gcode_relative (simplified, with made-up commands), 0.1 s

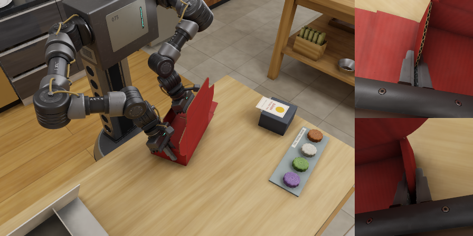R 600 -255 39, 52 14 -85, 28 -96 1, 8. L 524 -44 18, 49 15 -86, 30 -95 1, 3. Base. Camera 1062 -726 938, -47 50 -73, 76 65 -3

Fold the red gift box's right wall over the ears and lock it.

T1 G91 G1 X0.0 Y0.0 Z0.0 A0.0 B0.0 C0.0 S0.0
T2 G91 G1 X0.0 Y0.0 Z0.0 A0.0 B0.0 C0.0 S4.7
